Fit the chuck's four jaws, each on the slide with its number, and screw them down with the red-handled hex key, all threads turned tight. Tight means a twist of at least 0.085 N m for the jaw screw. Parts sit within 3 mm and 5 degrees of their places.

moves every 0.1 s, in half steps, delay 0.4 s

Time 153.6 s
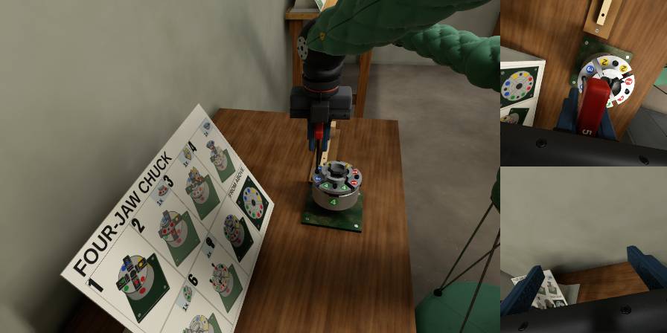C538 R541528499406529485496537593110e633607576 L528607400500600500598500482015e579493299

L503502499
L503502499
L503504499
L502504496
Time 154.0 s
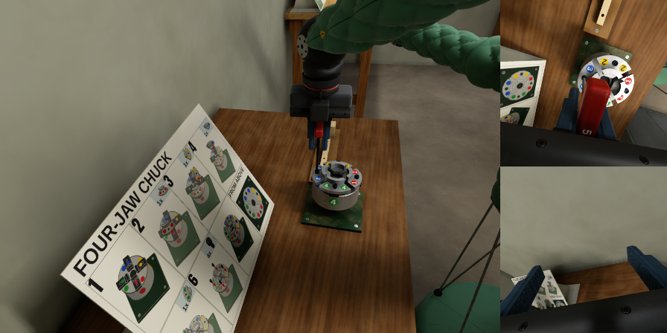C538 R541528499406529485497537593110e633607576 L528607399500600500598500482015e579493299

hold
L503498499502498501500
hold
hold
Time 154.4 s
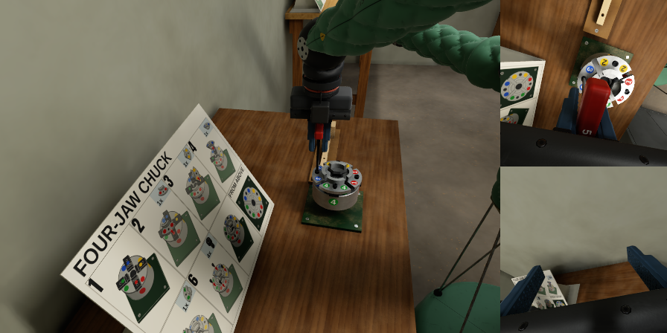C538 R541528499406529485497537593110e633607576 L528608400500600500598500482015e579493299

L501496498500550500500e468534484
L501496498500600500500
L501498498500620500500e434574450
L500498500503620499500e439572459
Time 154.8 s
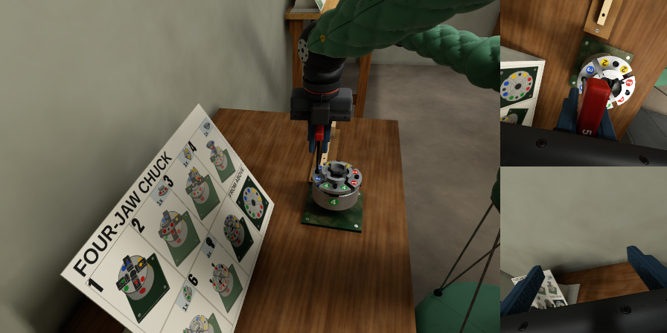C538 R541528499406529485497537593110e633607576 L528608399500600500599501483015e579493299

L502498501502620501500
L502498501502620501500e445574470
L502498501500620500500
L502498501500620500500e452570480
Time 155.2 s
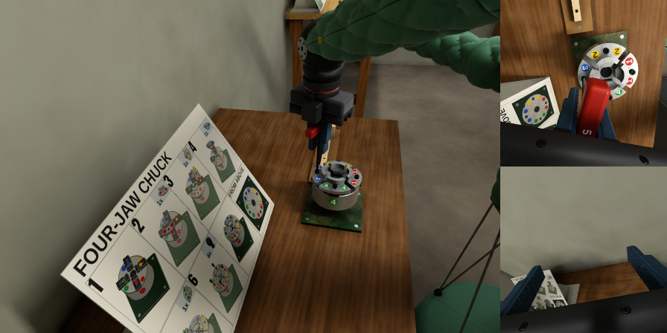C538 R541528499406530485497537593110e633607576 L528608400499600500565500424015e569505289

L502498501502618501500
L504498500502620501500e461568485
L504500500500620500500e463564491
L504500500500618500500e466560494
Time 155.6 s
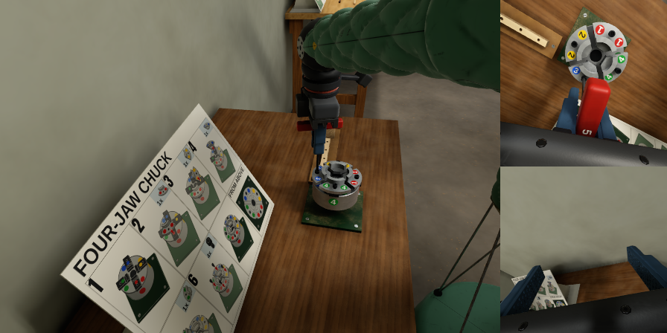C538 R541528499406529485496537593110e633607576 L528608400499600500481500402015e560519282

L504500500500616500500e467558497
L504500500501618498500
L505500498501616498500e470558498
L503500497502614501500
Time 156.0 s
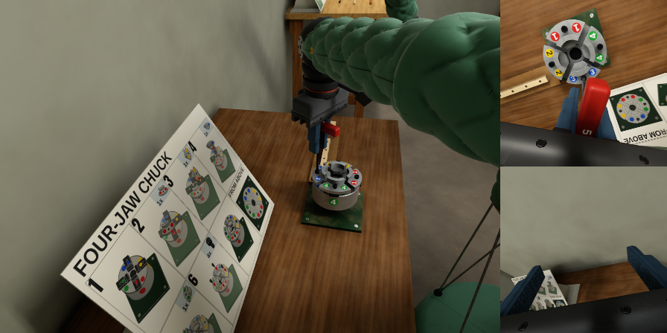C538 R541528499406530485497537593110e633607576 L528608400499600501418500443015e555528278

L505498498502616501500e476552501
L503500497500616500500
L503500497500614500500e478546506
L503500497500616500500
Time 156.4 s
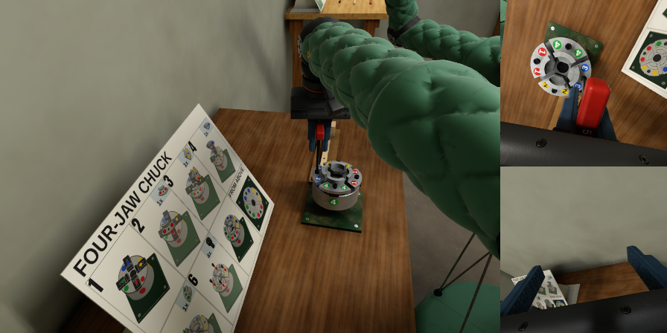C538 R541528499406530485497537593110e633607576 L528608400500600501406500534015e549542275

L503498497500616500500e481544505
L503498497500616500500
L502498496500614500500e482544506
L502498496500614500500
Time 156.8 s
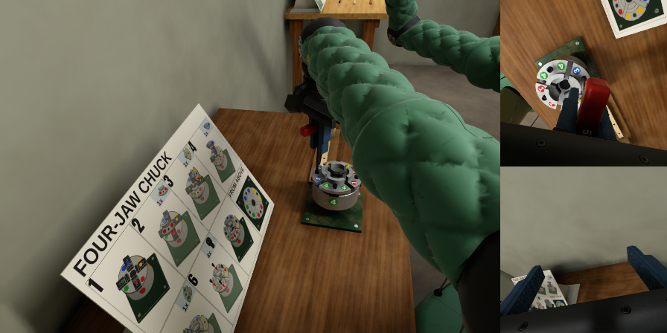C538 R541528499406530485497537593110e633607576 L529608400500600500454500589015e546549275

L502496496500596500500e487536505
L503488497502544501500
L503482499502484501500
L503486499500432500500e505474509
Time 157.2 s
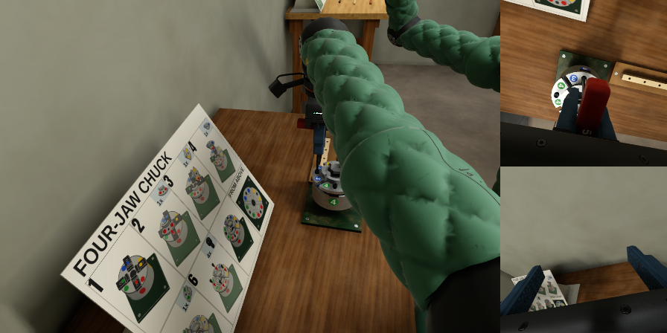C538 R541528499406530485497537593110e634607576 L528608400500600500546500589015e542560274

L503496499500400500500e507468509
L503496499500386500500e509464508
L503496499500386500500
L502498501500384500500e509464510
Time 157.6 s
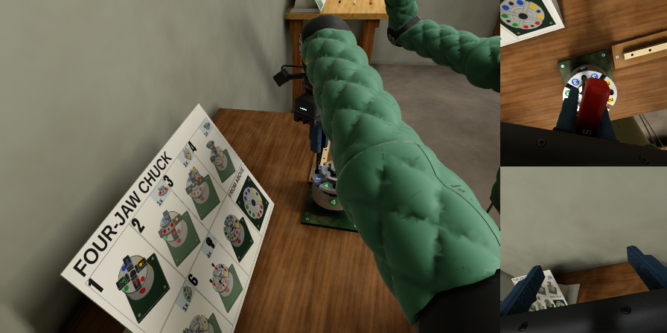C538 R541528499406530485496537593110e634607576 L528606399500600500566500575015e542560274

L502498501500384500500e511460511
L502496501500386500500
L501496498500384500500e512462512
L501498498503384499500e514460513
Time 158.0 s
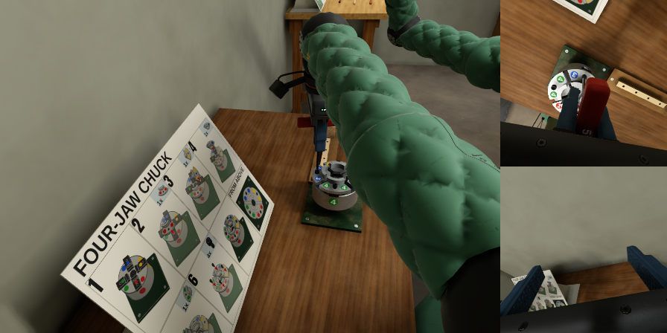C538 R541528499406530485497537593110e633607576 L529606400500600500493500600015e545552274

L501496498502384501500
L501498498500384500500e514458517
L501498498500384500500e517452520
L501496498500386500500e520454519
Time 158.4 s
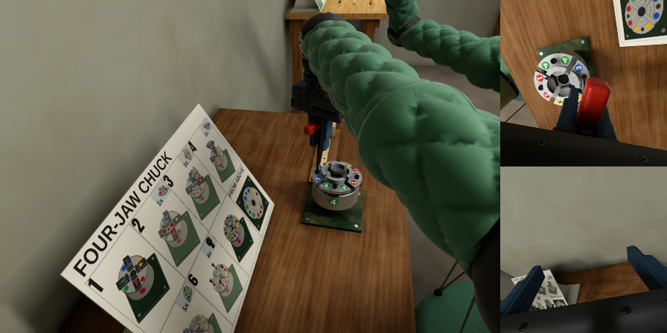C538 R541528499406529485497537593110e634607576 L529607400500600500420500561015e548543276

L501496498500384500500e521454522
L501496498501384498500e521454522
L500496496502380501500
L500498496500378500500e527446529
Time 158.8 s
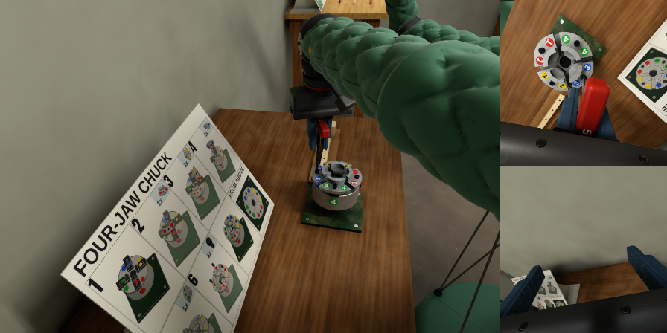C538 R541528499406530485497537593110e634607576 L528607400500600500405500469015e554530278

L502498496500378500500
L502496496500378500500e533440540
L503498497500380500500
L503496497500376500500e540438550
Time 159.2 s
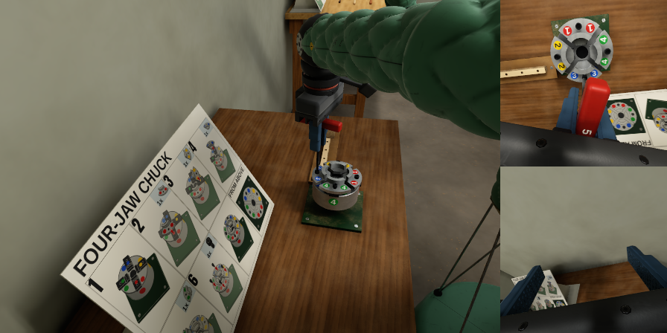C538 R541528499406530485497537593110e633607576 L528607400500600501462500408015e561518282

L504498495500378500500e544438556
L502496496502412501500
L502496496502460501500
hold
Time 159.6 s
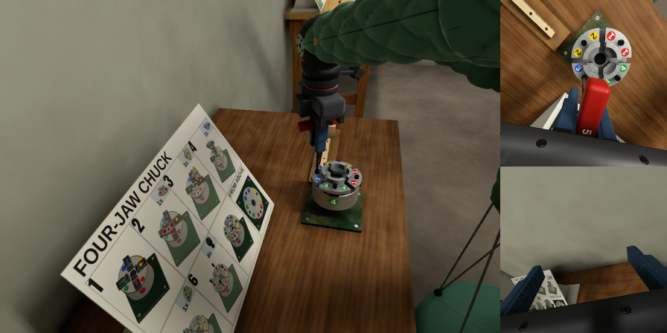C538 R541528499406529485497537593110e634607576 L528607400500600500539500408015e567508287

hold
L503498499500494500500
L504498500498460499500
L504498500498430499500e524466551
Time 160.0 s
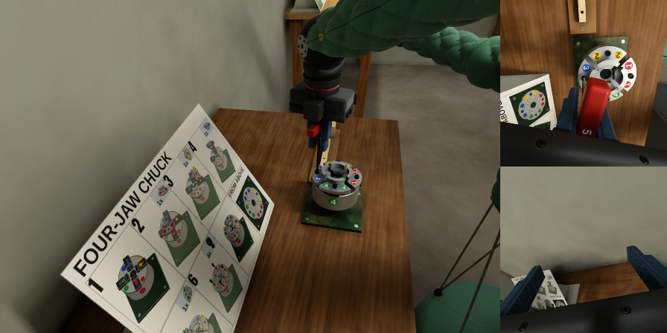C538 R541528499406529485497537593110e633607576 L528607400500600501586501449015e575498294

L503498499499446502500
L501498498499478502500
L500502496
L500504496
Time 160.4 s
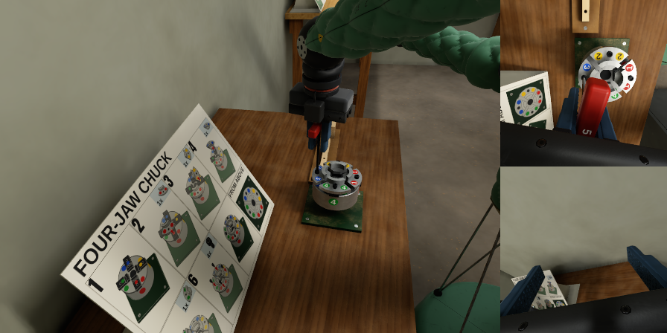C538 R541528499406530485497537593110e633607576 L528607399500600500594500466015e578494298

L502504496
L503504499
hold
hold
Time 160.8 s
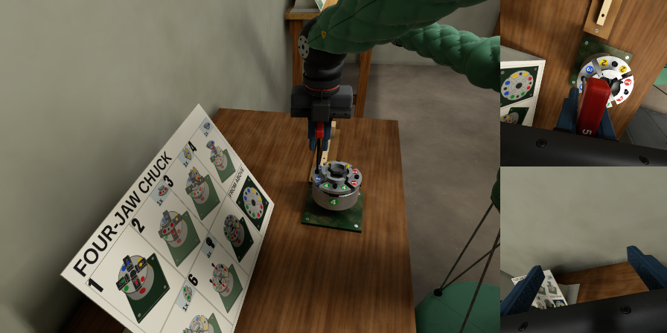C538 R541528499406530485497537593110e633607576 L528608400500600500599500483015e580492300

hold
hold
L501498498502550501500
L501496498500600500500e443560456
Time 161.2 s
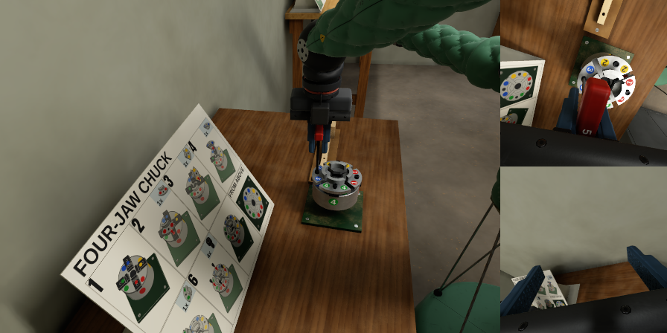C538 R541528499406529485496537593110e633607576 L528608400500600499599500483015e579492301

L501498498501618498500e437570454
L500498500501620498500
L502498501502622501500e442574462
L502498501503624499500
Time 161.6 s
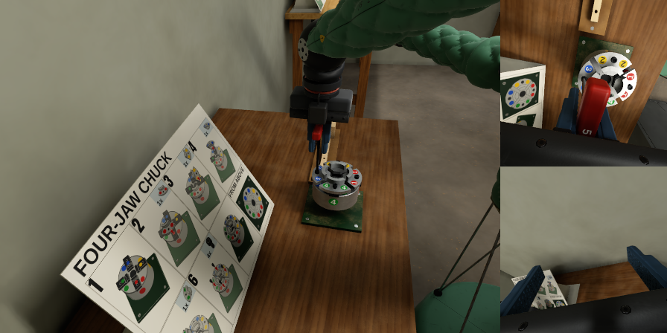C538 R541528499406530485497537593110e633607576 L528608400499600499587500450015e574498295

L502498501501622498500e448572473
L502498501501620498500
L504498502502620501500e458568482
L504498500502620501500e462564486
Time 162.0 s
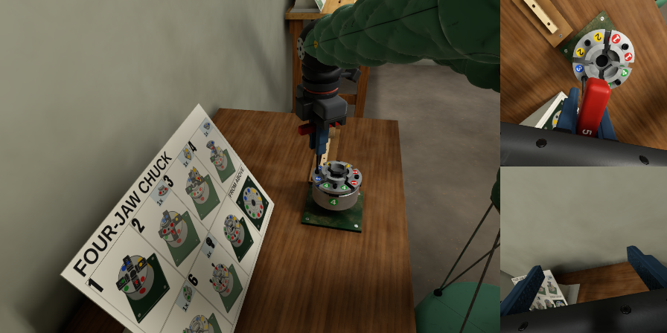C538 R541528499406529485496537593110e633607576 L528608400499600500515500401015e564512285

L504498500500618500500e463562489
L504498500501618498500e463564491
L504498500501616498500
L505500498501616498500e469558496
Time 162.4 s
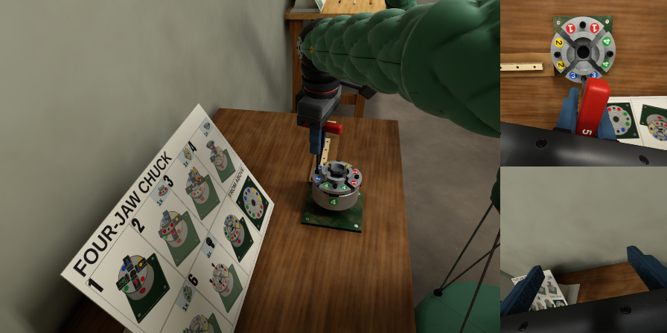C538 R541528499406530485496537593110e634607576 L528608400499600500442499419015e558522281

L505500498500616500500
L505500498500616500500e474554500
L503500497501614498500e476550501
L503500497501614498500
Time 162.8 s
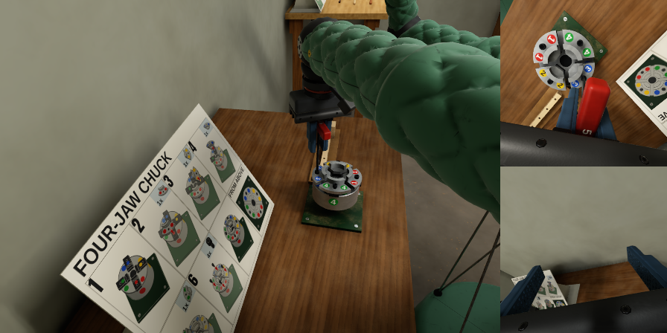C538 R541528499406530485497537593110e634607576 L528608400500600500400500502015e551536277

L503498497500614500500e477550503
L503498497500616500500
L502498496500616500500e481546505
L502500496500614500500e483542504
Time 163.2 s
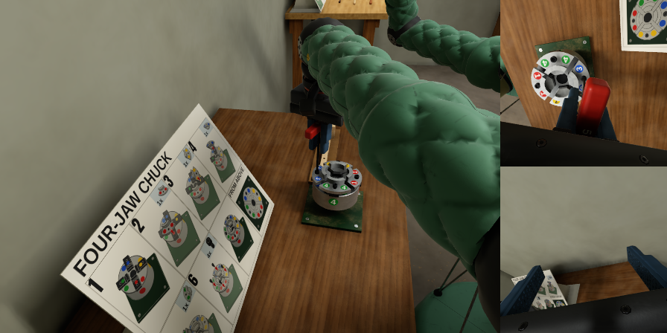C538 R541528499406529485497537593110e634607576 L528608400501600500428500569015e548544276

L502500496502616501500e485540504
L502498496502614501500
L502496496500592500500
L503488499500544500500e492512508
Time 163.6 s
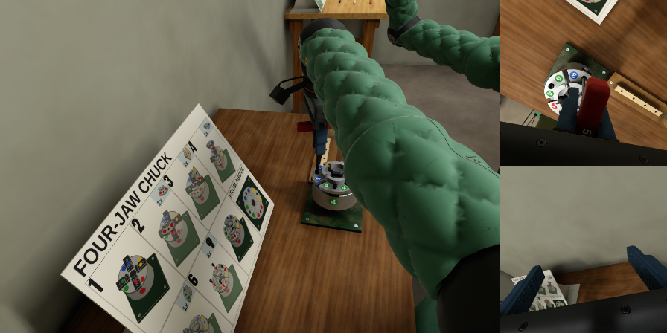C538 R541528499406529485496537593110e634607576 L529608400501600499516501599015e543555275

L503482499500486500500e501486507
L504484500499432502500e506472507
L504494500499398502500e506472507
L502498501500386500500e508468508
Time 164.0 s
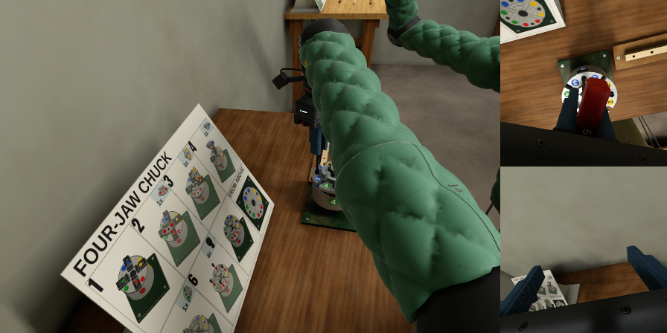C538 R541528499406530485497537593110e634607576 L528608400501600499570500571015e541561275

L500498500502384501500
L501498498502386501500e509468508
L503498499500386500500e511460509
L503496499500386500500
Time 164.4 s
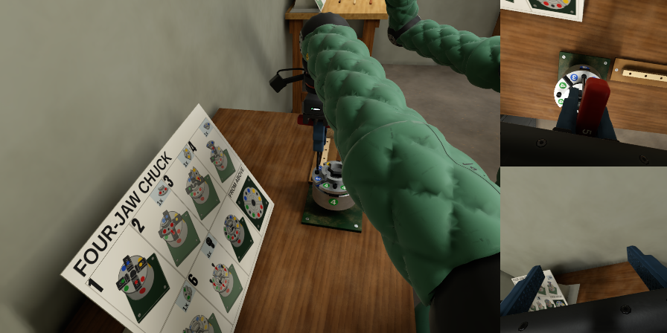C538 R541528499406529485497537593110e634607576 L529607400500600499513501599015e544553275

L502496501500384500500e512462514
L500498500500384500500
L500496500500386500500e515458515
L501496498500382500500
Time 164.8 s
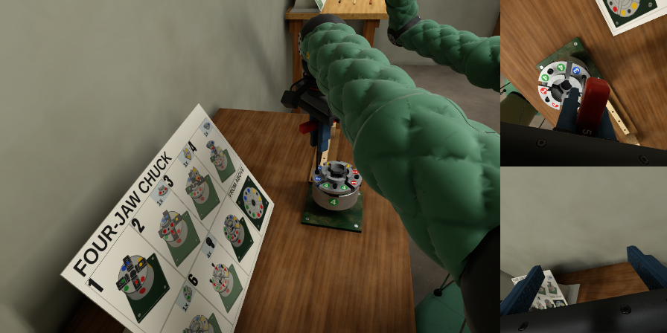C538 R541528499406529485497537593110e634607576 L529607400500600500434500576015e547545275

L502496496500384500500e519454517
L502498496500384500500
L499496497499384502500e521450522
L499498497500382500500e524448525
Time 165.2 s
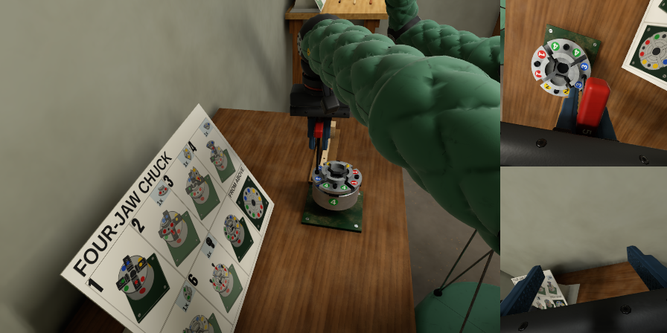C538 R541528499406530485497537593110e634607576 L528607400500600500400500500015e551535277

L501496498502380501500
L502498496502378501500e527446529
L502496494500380500500
L502496496500380500500e532442542
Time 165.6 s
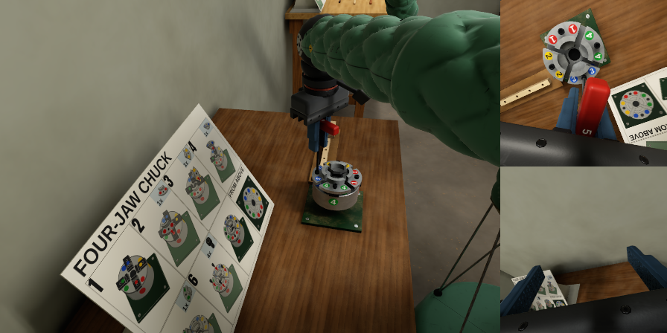C538 R541528499406529485497537593110e634607576 L528607400500600500434500425015e557523280

L502498496500380500500
L503496497499378502500e539440551
L503496497499382502500e541438557
L502496496500410500500
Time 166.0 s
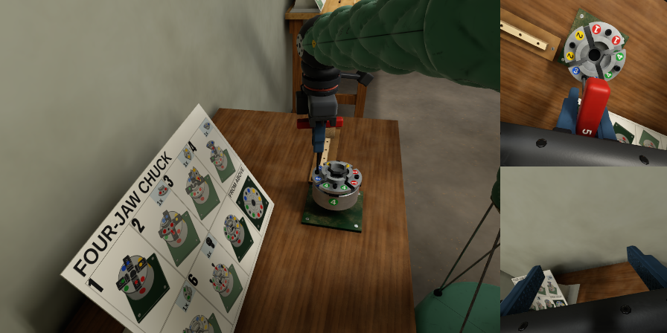C538 R541528499406529485497537593110e634607576 L528607400500600500518500402015e565511286

L502496496502458501500
hold
L502498496500498500500
hold
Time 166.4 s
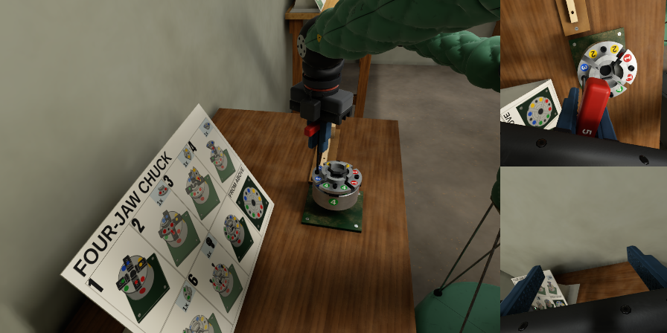C538 R541528499406529485497537593110e634606576 L528607400500600500584500446015e574498294

hold
L503496499500476500500e505490524
L503498499500436500500
L503498499499436502500
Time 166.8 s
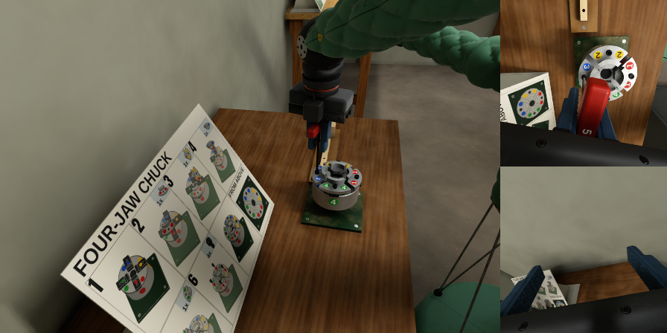C538 R541528499406530485497537593110e634606576 L528607399500600500587500450015e575497295

L503500497499468502500
L502500496
L502504496
L502504496
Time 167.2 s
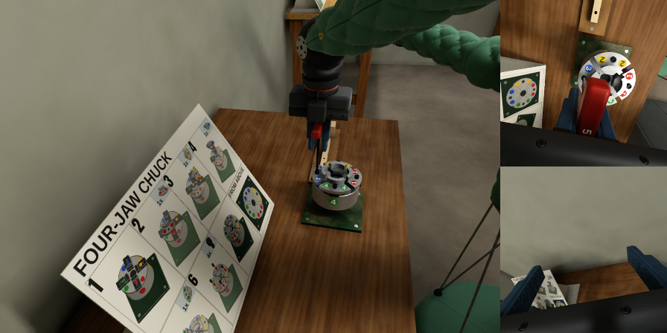C538 R541528499406529485497537593110e634607576 L528607400500600499598500480015e579492300

L503504499
hold
hold
hold
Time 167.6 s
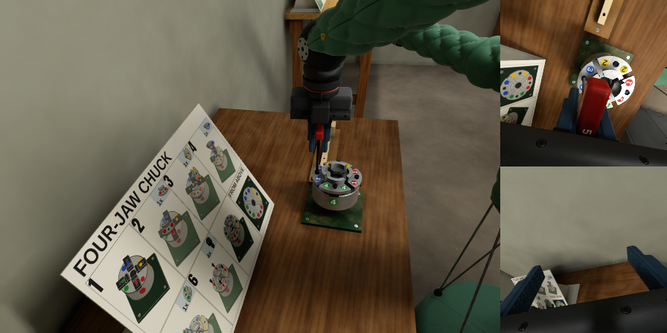C538 R541528499406530485497537593110e633606576 L528608399500600499599500484015e579492301

L503500499503508499500
L501498498503548499500e467532481
L501498498503592499500
L500498500503614499500e437570454
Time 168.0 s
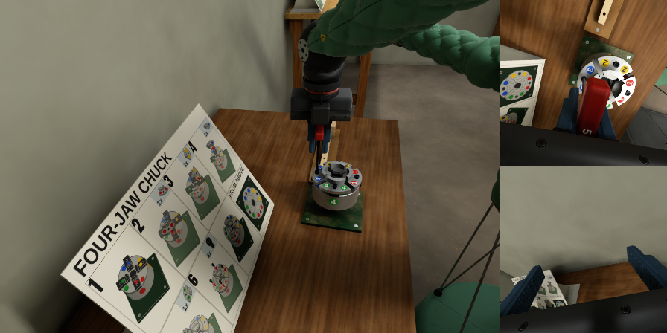C538 R541528499406529485496537593110e634607576 L528609400499600499599500483015e579492301

L500498500501620498500
L502498501502618501500e443572465
L502498501502620501500
L502498501502620501500e449574472
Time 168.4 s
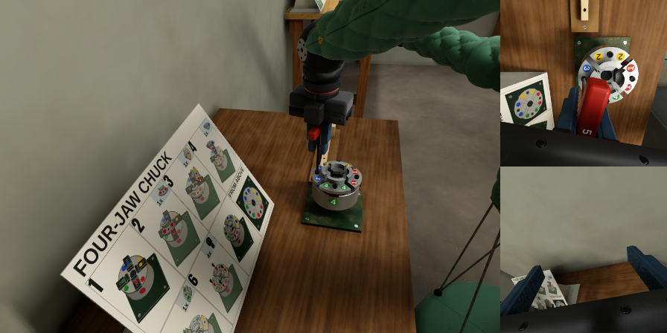C538 R541528499406530485497537593110e634606576 L528609400500600499574500433015e572501293

L502498501501622498500e451572477
L504498502501618498500
L504498502503618499500e457568484
L504498500503622499500
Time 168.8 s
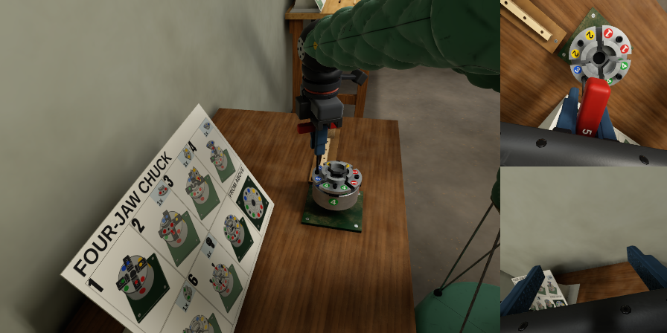C538 R541528499406529485496537593110e634607576 L528609400499600499497499400015e562514284

L504498500502620501500e463566489
L504498500500618500500e468560493
L504498500500618500500e469558496
L504500500501616498500e471556496
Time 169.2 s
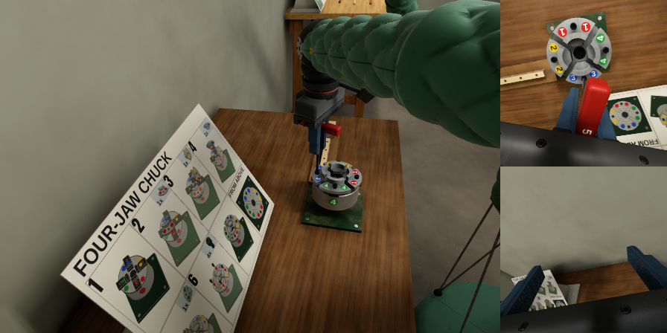C538 R541528499406529485496537593110e634607576 L528609400500600500421500439015e555527279

L503500497503616499500
L503500497503614499500e475556498
L503500497501616498500
L503498497500616500500e477550503
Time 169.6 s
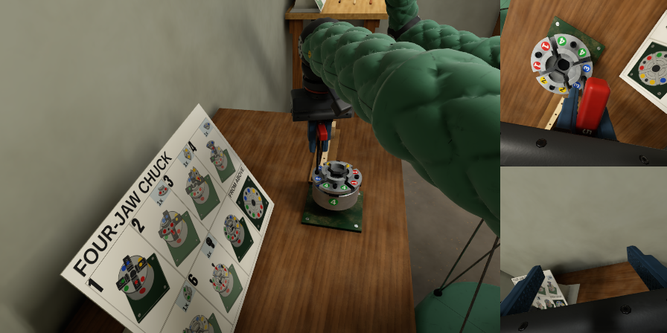C538 R541528499406529485497537593110e634607576 L528609400500600499402500520015e550538277

L503498497500612500500e480546502
L503498497502612501500e481544503
L503498497500614500500
L502498496501604498500e483544504
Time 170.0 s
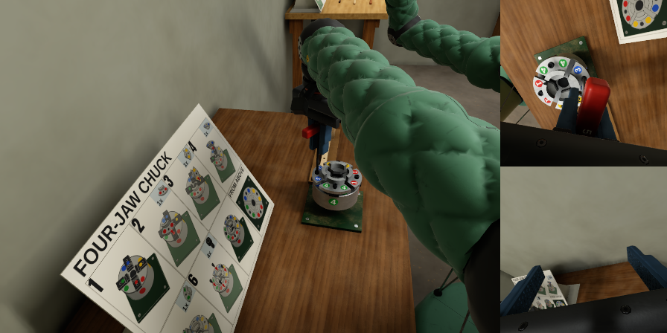C538 R541528499406529485497537593110e634607576 L529609400500600499441501581015e547546276

L501498498501590498500
L501498498502576501500e489528506
L503498499502568501500
L503498499500546500500
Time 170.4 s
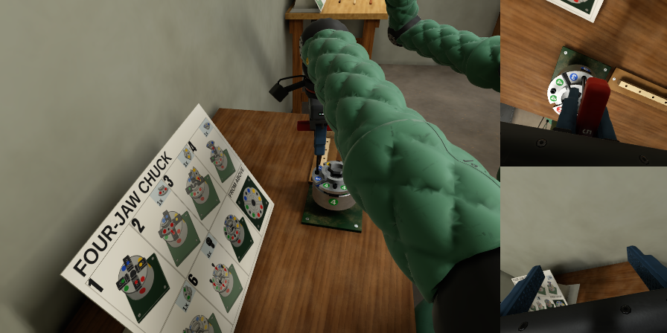C538 R541528499406530485497537593110e634607576 L529609400500600499528501596015e543556275

L503498499500524500500
hold
hold
L503498499500494500500
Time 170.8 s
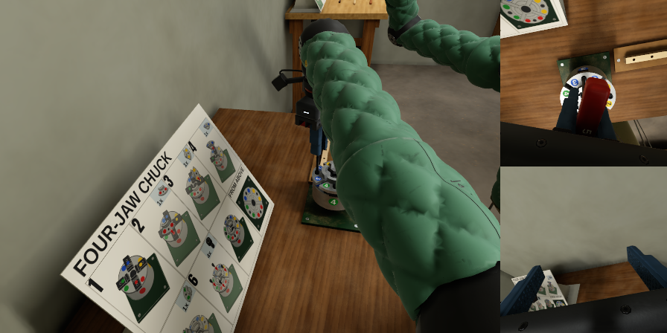C538 R541528499406530485497537593110e634607576 L528609400500600499568501574015e541561275

L503496499500486500500
L503484499500484500500
L503474497502484501500e503486503
L503476497502472501500e506482502
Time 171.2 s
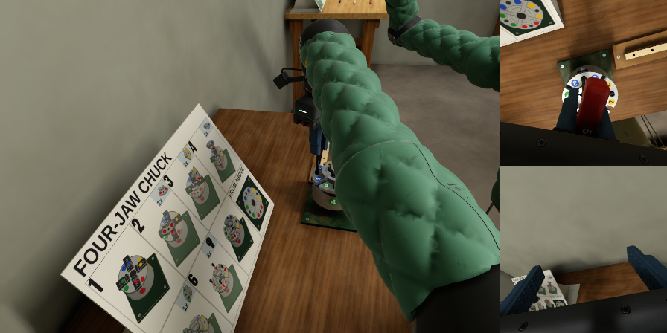C538 R541528499406530485497537593110e634607576 L528609400500600499569501572015e541561275

L502484494500452500500e505482504
L502490494500432500500e506480502
L503492493500418500500e508474501
L507492490500402500500e512470498
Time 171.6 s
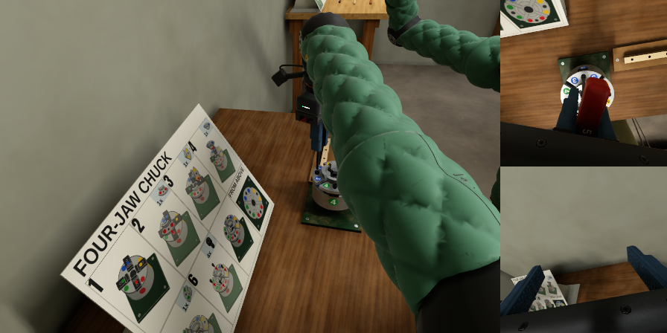C538 R541528499406529485497537593110e634607576 L529606400500600499560501580015e542559275

L507492488500394500500e514466497
L507490488499390502500e516460498
L507492488499390502500e517460501
L507494488500390500500e520460500
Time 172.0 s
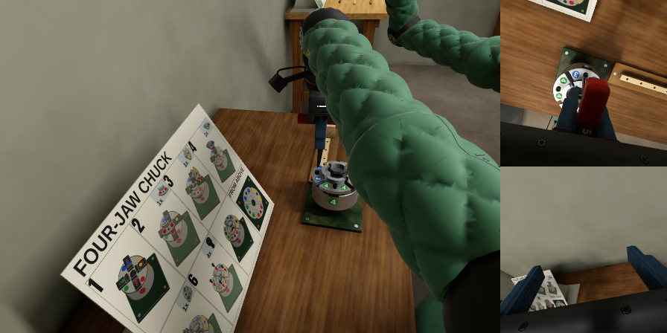C538 R541528499406529485497537593110e634607576 L529604398501600499500501600015e545551274

L506494485500388500500e520460500
L508494486500388500500e521458502
L507494488499388502500e520458504
L507496488499390502500e521458507
